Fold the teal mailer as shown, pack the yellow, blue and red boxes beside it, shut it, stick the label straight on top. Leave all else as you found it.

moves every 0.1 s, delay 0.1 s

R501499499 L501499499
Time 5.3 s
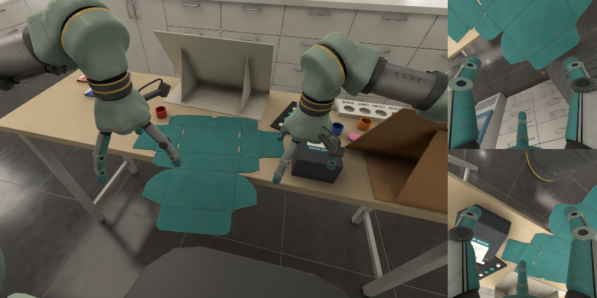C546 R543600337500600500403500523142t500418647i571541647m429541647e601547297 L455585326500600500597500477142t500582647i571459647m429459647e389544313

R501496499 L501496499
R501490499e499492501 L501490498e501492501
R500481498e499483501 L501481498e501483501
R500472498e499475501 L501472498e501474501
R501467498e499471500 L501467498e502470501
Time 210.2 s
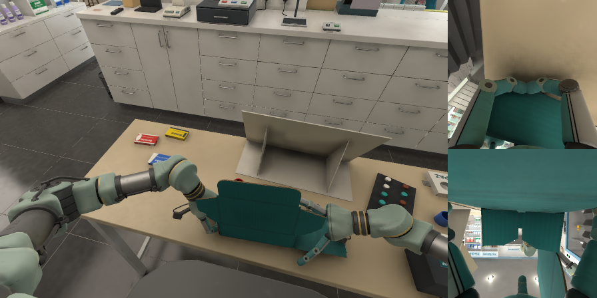C546 R552649322413542526454454424142t500391627i595555629m405555629e631593248 L498665326548585479444548567009t500513630i505504631m487488633e407606307

R514492496 Lt500500498m507508493
R505496498 Li490495495
Lm508508494
Li490495495m508508494
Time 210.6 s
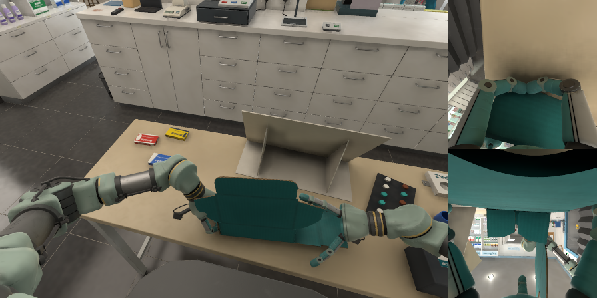C546 R557647321413542526455454423142t500391627i595555629m405555629e632591246 L498665326548585479444548567009t500514629i505503630m486489632e407606308

Li491495496
Li490495495
hold
Li490495496
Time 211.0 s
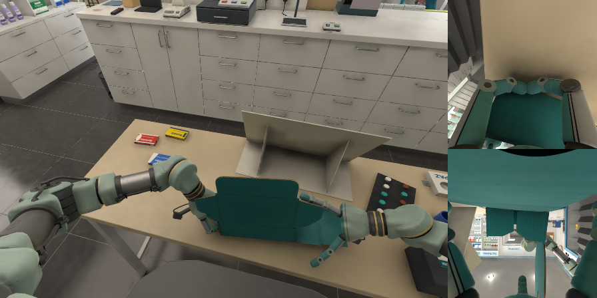C546 R557647321413542526455454423142t500391627i595555629m405555629e632591246 L498665326548585479444548567009t500514629i505503630m486489632e407606307

hold
hold
hold
hold
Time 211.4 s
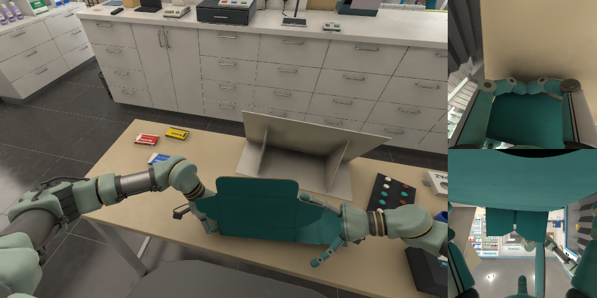C546 R557647321413542526455454423142t500391627i595555629m405555629e632591246 L498665326548585479444548567009t500514628i505503630m486489632e407606307

hold
hold
hold
hold
hold
hold
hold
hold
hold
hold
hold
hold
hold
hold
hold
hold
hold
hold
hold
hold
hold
R499498499
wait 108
L498501498501501502500
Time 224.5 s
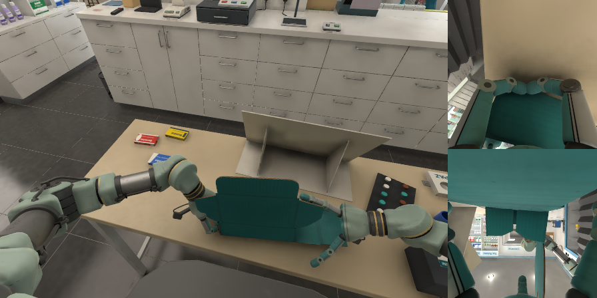C546 R557647321413542526455454423142t500391627i595555629m405555629e632591246 L498665326548585479444548567009t500514628i505503630m486489632e407606307

R500499499 L498503497503502503500
R505497499 L498504497504503505500i489496494m509509493
R510496498 L498504496504503505500i489495495
R514495497 L497505496503503505500t500497497i486497491m513511490
